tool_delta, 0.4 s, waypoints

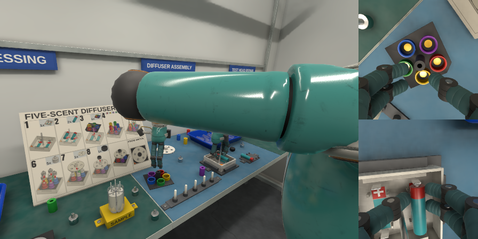R 216 398 771, 17 96 20, 75 -26 60, 16, tips 0 -17 145, 12 16 146, -12 15 146. L -61 356 610, 0 100 -5, 11 5 99, 24, tips 0 21 145, 12 -20 147, -12 -20 147. Base. Camera 436, 1 28 96, 100 -5 0

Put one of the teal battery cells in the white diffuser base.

R501501501500500500503t500499500i500501500m500503500 L500501499500499501500t500499501i500500500m500500500 B500499500
